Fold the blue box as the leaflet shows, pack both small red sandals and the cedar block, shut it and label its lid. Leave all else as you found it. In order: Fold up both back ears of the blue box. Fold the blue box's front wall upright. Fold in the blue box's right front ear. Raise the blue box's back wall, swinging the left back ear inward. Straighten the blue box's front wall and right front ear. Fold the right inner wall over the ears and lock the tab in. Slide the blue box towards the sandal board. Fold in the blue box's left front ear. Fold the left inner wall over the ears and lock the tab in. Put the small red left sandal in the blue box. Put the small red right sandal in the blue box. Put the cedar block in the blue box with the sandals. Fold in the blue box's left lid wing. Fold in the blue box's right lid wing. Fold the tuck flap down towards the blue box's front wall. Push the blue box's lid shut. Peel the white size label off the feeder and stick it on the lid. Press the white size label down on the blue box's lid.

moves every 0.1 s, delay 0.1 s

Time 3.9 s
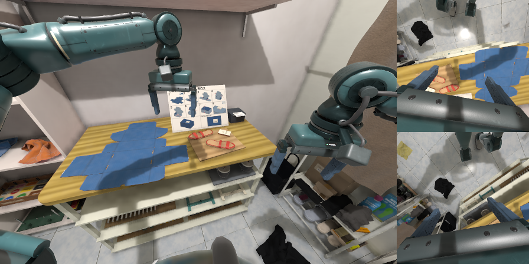C535 R566572302500600499401500515110e627528261 L485552347500600500401500516110e422509307 E509535

B520513527
B532521543
B542528557
B549532566
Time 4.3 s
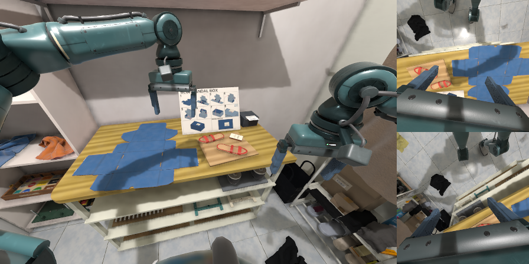C535 R566572302500600499401500515110e627528261 L484552347500600500401500516110e422509307 E509535

B553535571
B553536572
B550534569
B544530561
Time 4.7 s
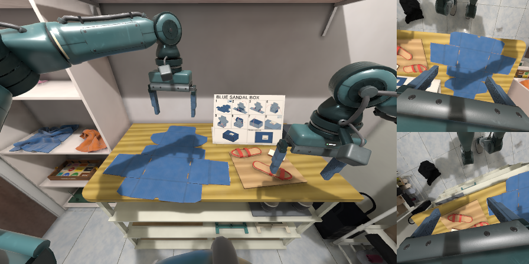C535 R566572302500600499401500515110e627528261 L485552347500600500401500516110e422509306 E509535

B536524550
B527517536
B515509520
hold
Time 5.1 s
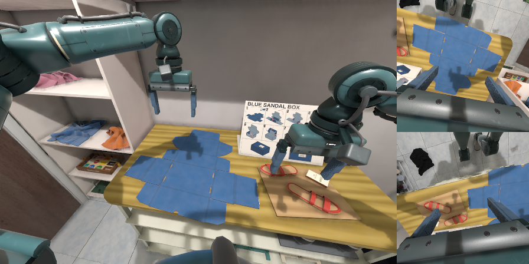C535 R566572302500600499401500515110e628528260 L485552347500600500401500516110e422509306 E509535

hold
hold
hold
hold
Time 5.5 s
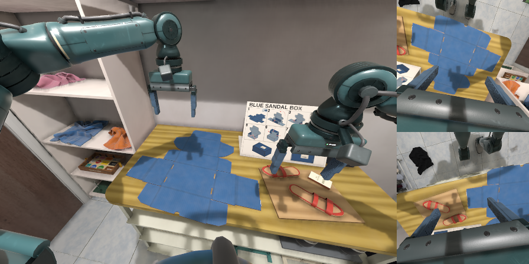C535 R566572302500600499401500515110e627528261 L485552347500600500401500516110e422509307 E509535

hold
hold
R500500500500500500460 L500500500500500500460
R500500500500500500460 L500500500500500500460
R500500500500500500460 L500500500500500500460
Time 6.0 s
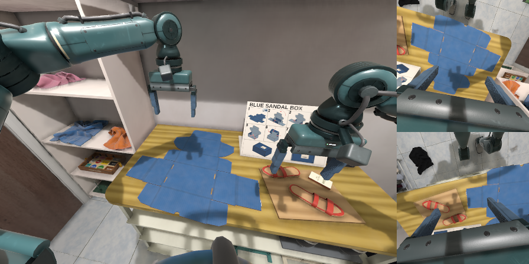C535 R566572302500600499401500515100e627528261 L485552347500600500401500516101e422509307 E509535

R500500500500500500460 L500500500500500500460
R500500500500500500460 L500500500500500500460
R500500500500500500460 L500500500500500500460
R500500500500500500460 L500500500500500500460
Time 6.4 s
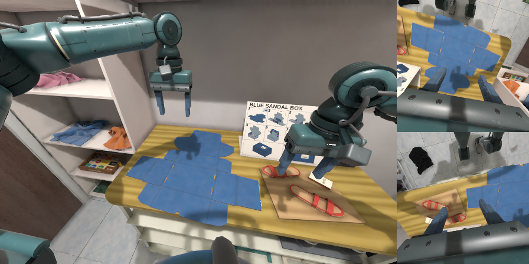C535 R566572302500600499401500515064e627528261 L485552347500600500401500516065e422509307 E509535

R500500500500500500460 L500500500500500500460
R500500500500500500460 L500500500500500500460
R500500500500500500460 L500500500500500500460
R500500500500500500467 L500500500500500500466
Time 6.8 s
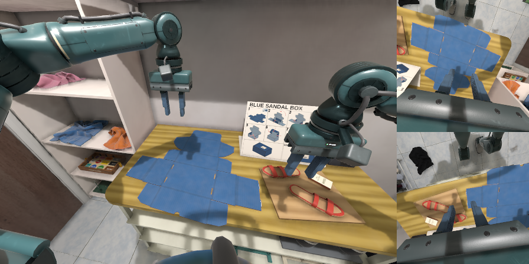C535 R566572302500600499401500515028e627528261 L485552347500600500401500516029e422509307 E509535

hold
hold
hold
hold
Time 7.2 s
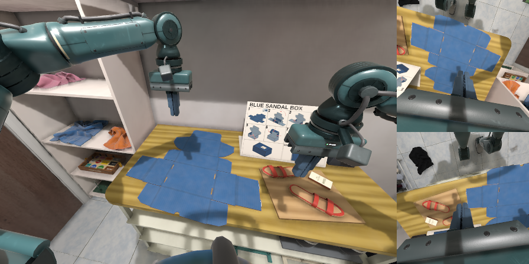C535 R566572302500600499401500515000e627528261 L485552347500600500401500516000e422509307 E509535

hold
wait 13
L500501502501500500500
L499502506503501500500
L498504511505503500500
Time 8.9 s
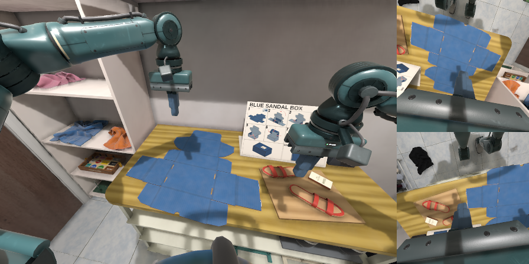C535 R566572302500600499401500515000e627528261 L485552348500600502401500516000e422509307 E509535

L498505516507504501500
L497506520508504501500
L497506525511506501500
L495506529513507502500
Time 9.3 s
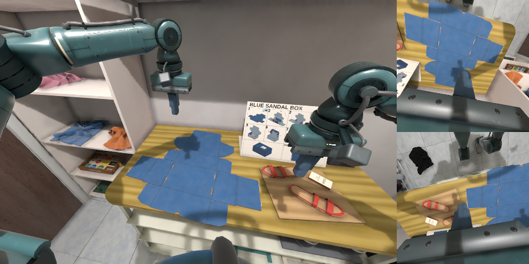C535 R566572302500600499401500515000e627528261 L483555356499599514403496523000e421511307 E509535

L494506533515509503500
L493505536517510505500
L493503539518512506500
L492500541520514508500
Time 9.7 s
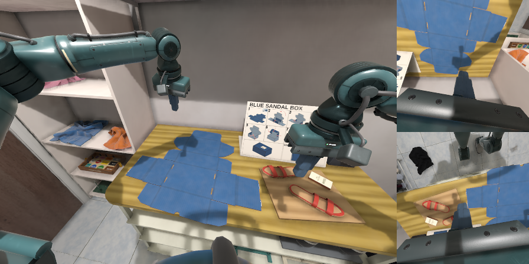C535 R566572302500600499401500515000e627528261 L481557371497593536407484534000e421513308 E509535

L492498544521516510500
L492496544522518512500
L494493544523520514500
L495490542524521517500
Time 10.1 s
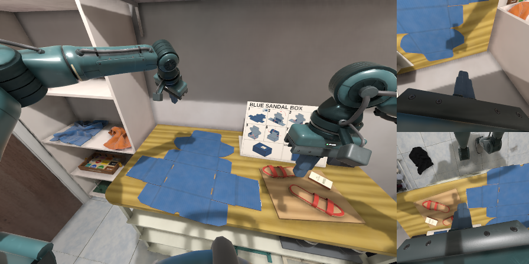C535 R566572302500600499401500515000e627528261 L478555389496577564423457547000e420515309 E509535

L498488539525523521500e496509502
L502486536525525524500e495511502
L506486531525526527500e495511502
L509486526525526529500e495511502
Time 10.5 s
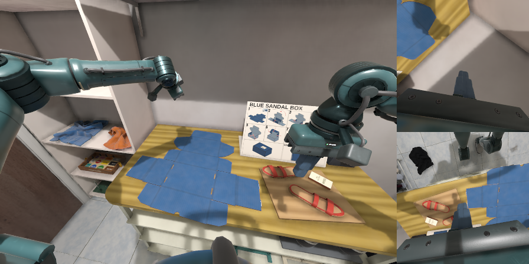C535 R566572302500600499401500515000e627528261 L478550404502549587461420546000e418519310 E509535

L514488520524527532500e495510501
L519491514524528535500e496509501
L523495507524529538500e495510501
L526500500525529541500e495511501
